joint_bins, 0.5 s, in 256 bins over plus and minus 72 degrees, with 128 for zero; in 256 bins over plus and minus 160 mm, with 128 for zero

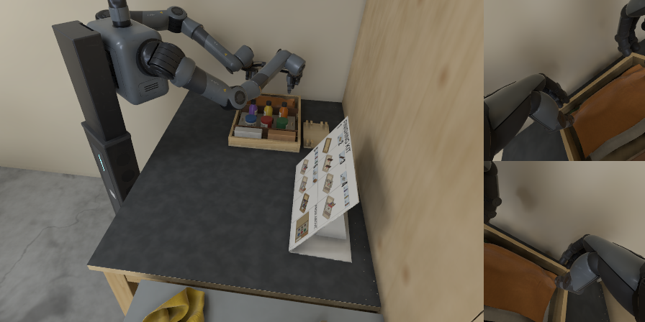R joints 41 24 -6 67 48 -66 -25, 737 -247 941, 9 10 -99, 84 52 13, 26, tips 17 26 123, 25 68 124, 6 68 124, -13 40 66. L joints 91 12 -99 75 61 -80 126, 621 -102 944, 4 -5 -100, -82 -57 -1, 26, tips 17 -26 123, 25 -68 125, 6 -68 125, -13 -40 67. Torso joints 704. Base. Camera -444 -1139 1679, 53 55 -64, 73 -68 1

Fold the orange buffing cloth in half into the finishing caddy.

126 132 131 141 129 118 133 69 128 128 128 128 128 128 128 128 128 128 128 128 134 131 134 135 132 121 129 68 128 128 128 128 128 128 128 128 128 128 128 128 128 128 128 128
